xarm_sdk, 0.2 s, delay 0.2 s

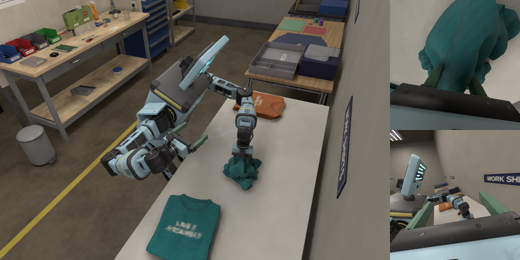R 366 -421 1306, 31 95 9, 95 -31 1, 110. L 499 -132 881, 4 -18 -98, 96 27 -1, 55. Base. Camera 762 -1165 2013, -36 68 -64, 90 44 -3
right.set_servo_cartesian([365.9, -421.0, 1305.6, 7.3, -84.8, -115.3])
right.set_gripper_position(850)
left.set_servo_cartesian([498.9, -131.7, 881.4, -179.4, 10.3, 105.5])
left.set_gripper_position(428)
base.move(0.0, 0.0, 0.0)

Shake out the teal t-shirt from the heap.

right.set_servo_cartesian([366.0, -420.8, 1305.4, 7.3, -84.8, -115.3])
left.set_servo_cartesian([498.9, -131.6, 877.3, -179.4, 10.3, 105.5])
left.set_gripper_position(281)
